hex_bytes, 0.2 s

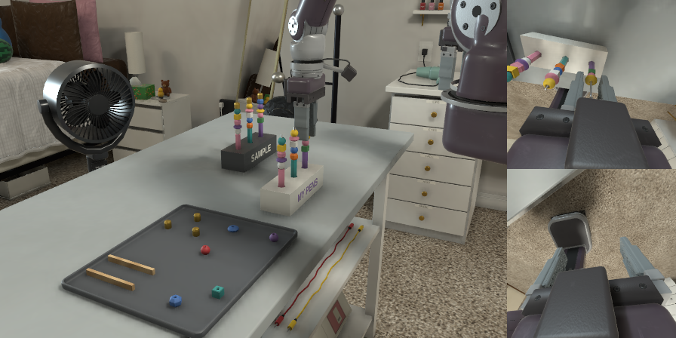R 460 209 1104, 0 100 0, 72 0 69, 94. L 108 295 1006, 0 100 -1, 48 0 88, 28. Base. Camera 1206, -1 35 94, 100 1 0

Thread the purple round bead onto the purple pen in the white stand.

8008008008008008000008007FA732800800800B39800800800
